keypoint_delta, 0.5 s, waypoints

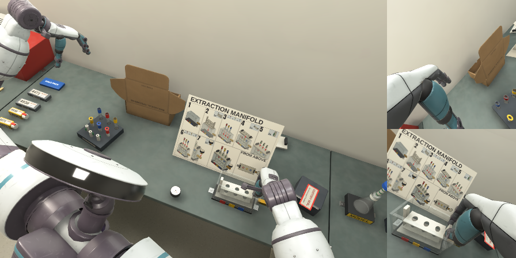R 354 927 502, -3 100 6, 39 -4 92, 0, tips 25 44 152, 28 74 155, 9 56 78. L -436 742 986, 0 100 0, -62 0 -79, 119, tips 21 13 152, 30 -130 154, 6 -130 154. Camera 1063, 8 76 65, 99 -11 0

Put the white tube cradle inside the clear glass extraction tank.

R497506501505500503502500494t507527489i501472488m500500500 L500500500
